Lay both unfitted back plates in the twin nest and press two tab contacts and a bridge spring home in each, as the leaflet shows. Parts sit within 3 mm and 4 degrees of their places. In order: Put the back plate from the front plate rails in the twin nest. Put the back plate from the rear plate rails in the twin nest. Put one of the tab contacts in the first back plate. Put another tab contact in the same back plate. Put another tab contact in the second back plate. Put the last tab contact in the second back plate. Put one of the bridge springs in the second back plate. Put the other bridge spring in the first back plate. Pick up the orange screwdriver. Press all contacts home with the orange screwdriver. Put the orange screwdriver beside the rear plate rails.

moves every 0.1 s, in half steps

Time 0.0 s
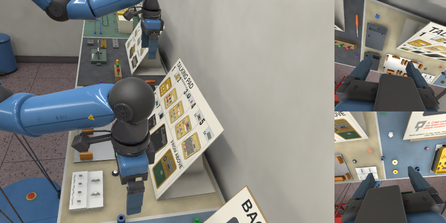C535 R493617339500600500530500405094e420584359 L495601485500600500530500405094e419565478

hold
L492500495501500497500
L479498489501500491500
L473498485501500487500
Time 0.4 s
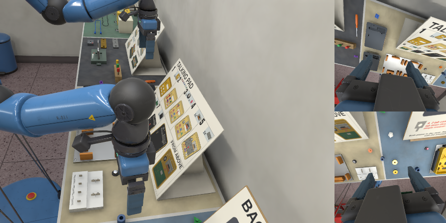C535 R494618339500600500530500405094e420584359 L492600484505600501530499405094e415568477

L473500485501500485500
L481500490500500489500
L492500497500500496500
hold
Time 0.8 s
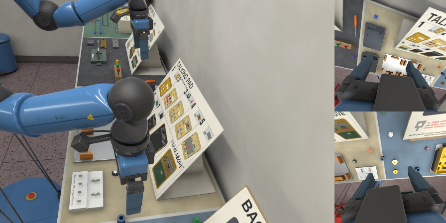C535 R493617339500600500530500405094e420584359 L489600482511599501530498405094e409573475

hold
hold
hold
B500502499
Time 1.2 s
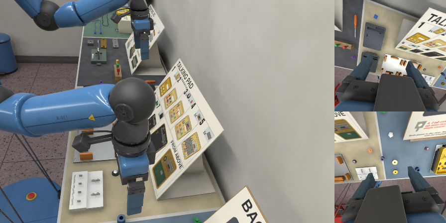C535 R494618339500600500530500405094e420584359 L489601482511599501530498405094e409573475

B504510492
B509524481
B512534473
B512535472
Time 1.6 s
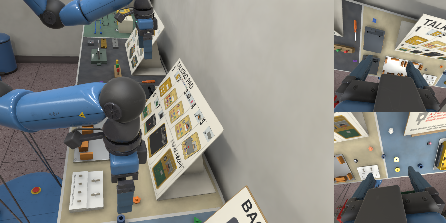C535 R489618341500600500524500403094e418584366 L493600484511599501524498403094e412573482

B510527479
B505513491
hold
hold
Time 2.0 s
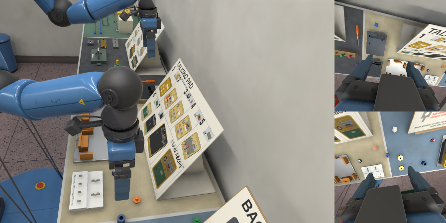C535 R488617345500600499522499402094e416584371 L496601488511599499522497402094e415573488

hold
hold
hold
hold
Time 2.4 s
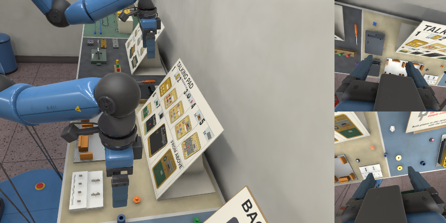C535 R487617344500600500522500402094e416584370 L496601486511599500522498402094e415573487

hold
hold
hold
hold
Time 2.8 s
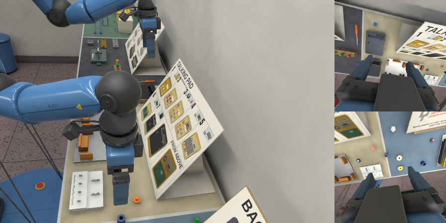C535 R487618344500600500522500402094e416584371 L496600486511599500522498402094e415573487

R500508500e500510500 L500508500e500510500
R500524504e500526500 L500526504e500526500
R500538504e498538501 L500542506e498538501
R501548502e498542501 L501550502e498542501
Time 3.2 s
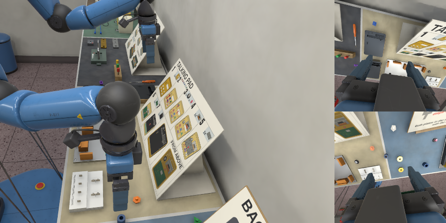C535 R487624344500600500522500402094e416589371 L496608487511599500522497402094e415578487

R499550498e498542501 L499550498e497544499
R499546498e498542501 L499542496e498542501
R499538498e500540500 L499536498e500540500
R500530500e502538499 L500530500e503538501
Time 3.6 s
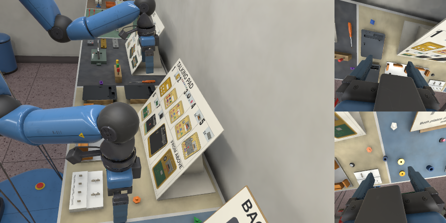C535 R487634344500600500522500402094e416598371 L495617486511599500522498402094e415587487

R501516502e504530499 L501518502e504528500
L501504502
hold
hold
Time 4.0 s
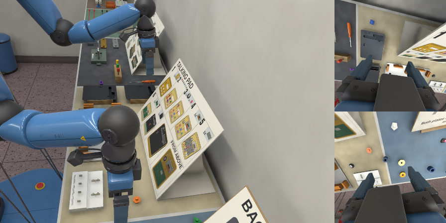C535 R488635344500600500522500402094e416602371 L496618487511599500522498402094e415591487

hold
R495502504500500500460 L497502499500502500460
R481506524499500496460 L492506501500510500460
R467512547497500493460 L484508504501520502460
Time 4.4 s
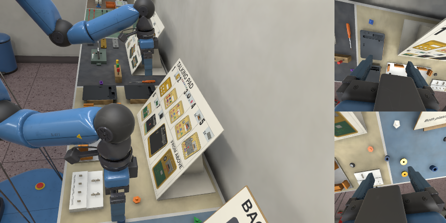C535 R485637348502600499522499402094e414603372 L495619487511599500516498401086e414591487

R452516566498500494500 L476510505502530499500
R443518575500500496500 L474514504503534497460
R440520579501500497460 L474516504503536497460
R442522578502502499460 L476514505502536495460
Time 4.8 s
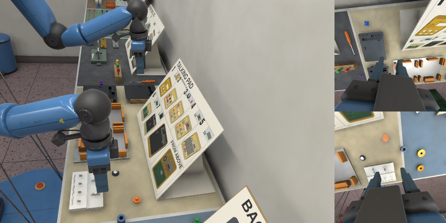C535 R473641365505600498521497402048e398608380 L489622488513599498489500401028e409595488

R451520566503502501460 L478516504503536497471
R461514549503500501468 L475516503504534499500
R478508528 L475516503504534500500
L474516504504536500500
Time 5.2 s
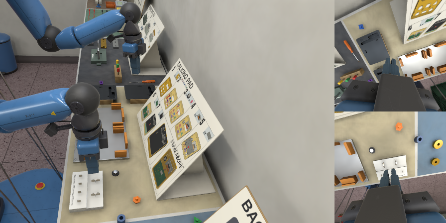C535 R466643374505600499521498402008e387609382 L484626489513599498463503407003e403599489

L474516504504536500500
L475514503504534500500
L474514504505534502500
L474516506504536500500
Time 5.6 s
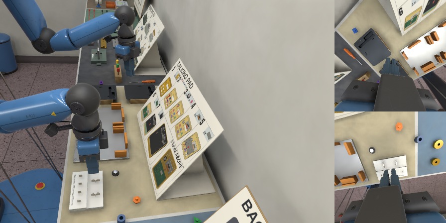C535 R466643374505600499521498402008e387609382 L478629489512599498439506421003e397601489

L474516506504536500500
L474514504505534502500
L474514504505534502500
L474516504505536502500
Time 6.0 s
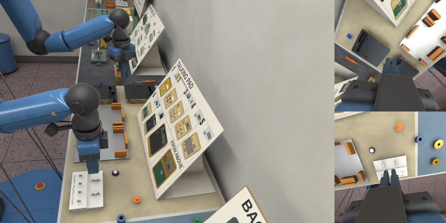C535 R466643374505600500521498402008e387609382 L472633491511599498420507441003e392603489

L474516504505536502500
L474514506505536502500
L474516506505536502500
L474516504506534504500
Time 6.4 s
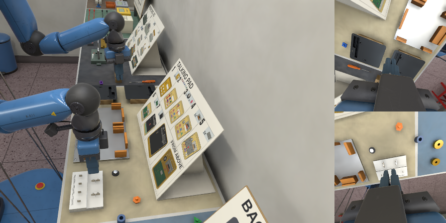C535 R466643374505600499521498402008e387609382 L466637492508600500406508466003e387605489

L477512502503528503500
L484508502503522501500
L490506502503512501500
hold
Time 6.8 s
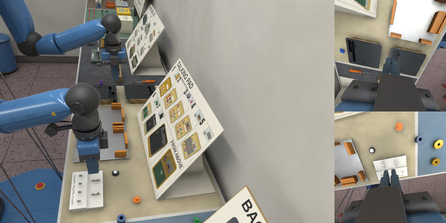C535 R466643374505600499521498402008e387609382 L463638492507600501403507479003e383606489

hold
hold
hold
R499500503 L501498502
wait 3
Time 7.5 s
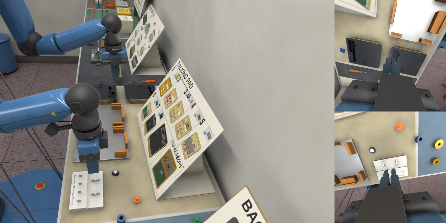C535 R466643374505600499521498402008e387609382 L463638492507600501403507479003e384606489

L491524505499502503500
L481548512498502507500
L478560515499500509500
R501498502 L479562517501500508500
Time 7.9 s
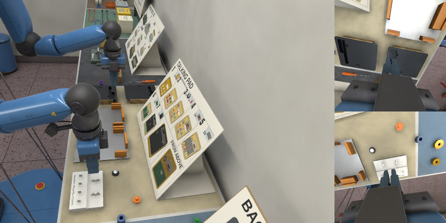C535 R466643374505600500521499402008e387609382 L460647494503600500402502479003e381607489

L485550512
L493534505501500502500
L496528501
L498524501
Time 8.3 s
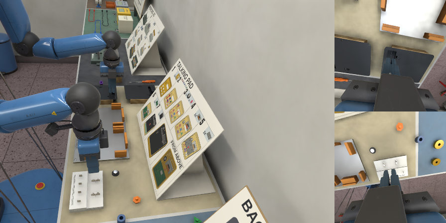C535 R466643374505600499521498402008e387609382 L458656496500600500402500480003e379607489

L498514501
hold
hold
L500502500
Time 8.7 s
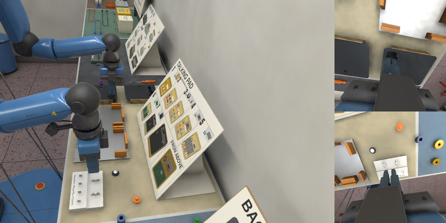C535 R466643374505600499521498402008e387609382 L458658496500600500402500480003e379607489

L500508500498500501500
L500510500
L500512500
L500512500
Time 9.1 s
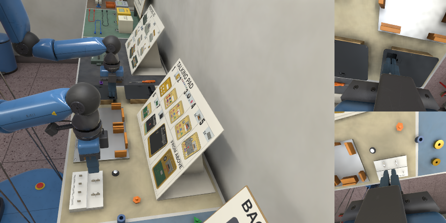C535 R466643374505600499521498402008e387609382 L458660496500600500402500480003e379607489

L500510500
L500506500
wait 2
L500500500500500500495
hold
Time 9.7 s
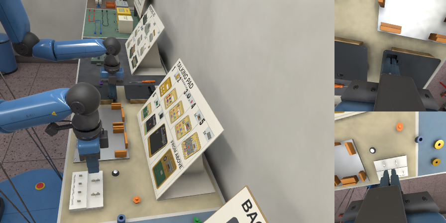C535 R466643374505600499521498402008e387609382 L458662496500600500402500480003e379607489

hold
hold
hold
hold
L500484500
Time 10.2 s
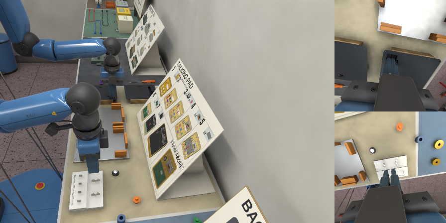C535 R466643374505600499521498402008e387609382 L458662496500600500402500480000e379607489

L499466498
L502454489
L504450473
L514468441502500499500
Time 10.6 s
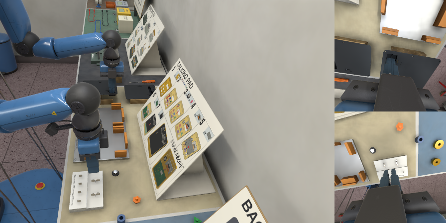C535 R466643374505600499521498402008e387609382 L459653493500600500402500480000e380607489

L522488412
L524498401
L525500398502500499500
L525502398
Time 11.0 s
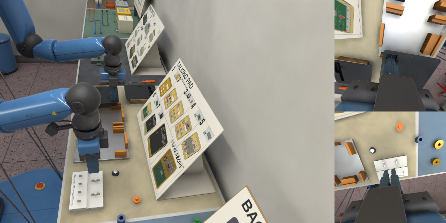C535 R466643374505600499521498402008e387609382 L464652472501600502402501480000e385605484

L523500399
L525500398500500500500
L525500398
L525500398500502500500
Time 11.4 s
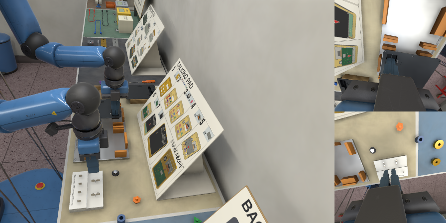C535 R466643374505600499521498402008e387609382 L469652450501600503402501480000e394602476

L525500398500502500500
L525498398500500500500
L525500403502500499500
L518504420
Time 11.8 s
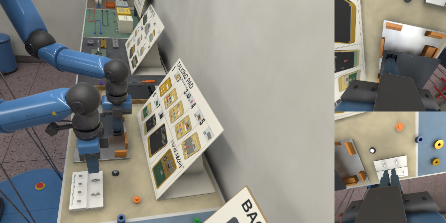C535 R466643374505600499521498402008e387609382 L475652427501600504402501480000e404594464

L512510442
L507520469
L503526490
L500518500
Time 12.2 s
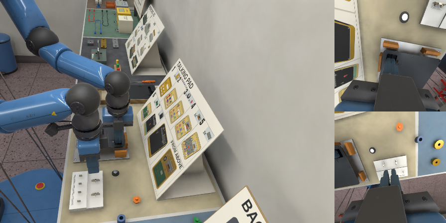C535 R466643374505600500521498402008e387609382 L476656419501600504402501480000e408590458

hold
L500500500
hold
L500500500
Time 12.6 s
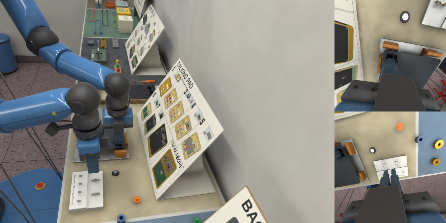C535 R466643374505600499521498402008e387609382 L476657419501600504402502480000e408590458

L504504499
L506510498501498497500
L503508497499498498500
L499506496
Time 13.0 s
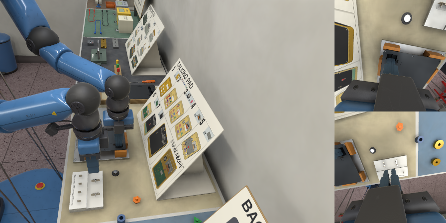C535 R466643374505600499521498402008e387609382 L477659418502600504402502480000e409589458

L497504499496500501500
L499506498494500502500
L500506500494500502500
L500506500494500502500
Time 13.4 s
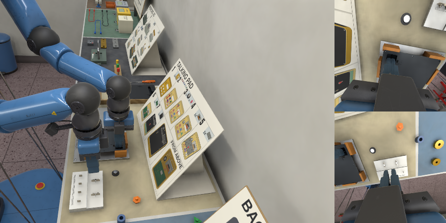C535 R466643374505600499521498402008e387609382 L477660418500600501402500480000e409589459

hold
hold
L500500500500500500510
L500500500500500500507
hold
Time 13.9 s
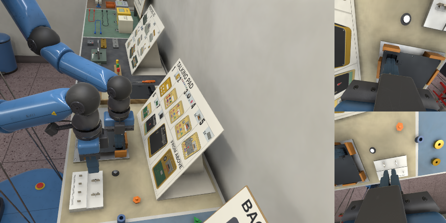C535 R466643374505600499521498402008e387609382 L477661418500600499402500480004e409589459

hold
L500500500500500500497
hold
hold
L500500500500500500507
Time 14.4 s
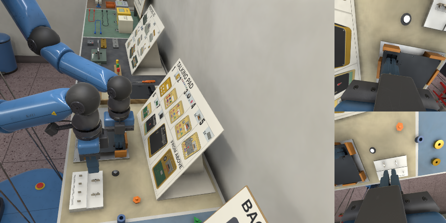C535 R466643374505600499521498402008e387609382 L477661418500600499402500480000e409589459

hold
hold
hold
hold
hold
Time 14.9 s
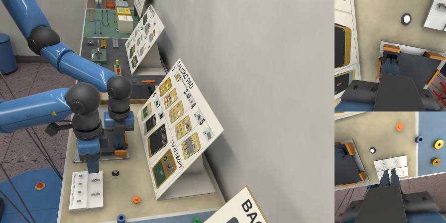C535 R466643374505600499521498402008e387609382 L477661418500600499402500480002e409589459

L500492500
L498484501
L498476501
L500468504
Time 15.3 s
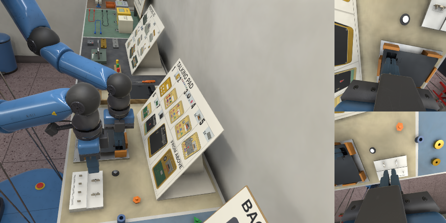C535 R466643374505600500521498402008e387609382 L477658418500600499402500480002e409590459

L499464524
L496466551
L494482579
L494498601
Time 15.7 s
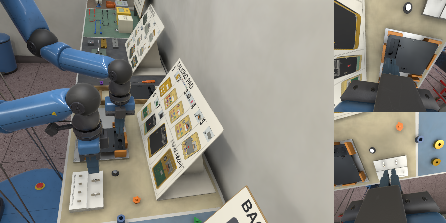C535 R466643374505600500521499402008e387609382 L476651429500600499402500480002e405594466

L492504608501500502500
L492504606
L492504606
R499500498 L492504608
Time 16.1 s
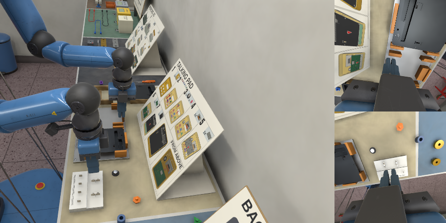C535 R466643374505600500521499402008e387609382 L475652453499600499402499480002e399600476

L492504608
L492502606
L492502606
L494504607
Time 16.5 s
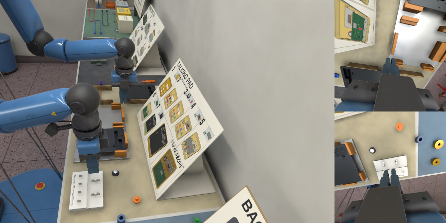C535 R466643374505600500521499402008e387609382 L473653477499600499402499480002e394602485

L504504604
L517502599
L548502580
L579502560
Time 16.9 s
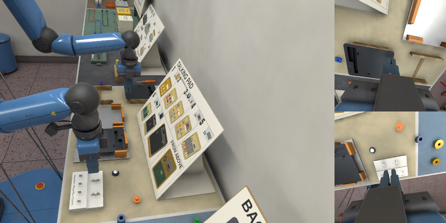C535 R466643374505600500521498402008e387609382 L478654498499600499402499480002e399600491

L597500540502500499500
L602498525
L585502514
L562508510501500497500
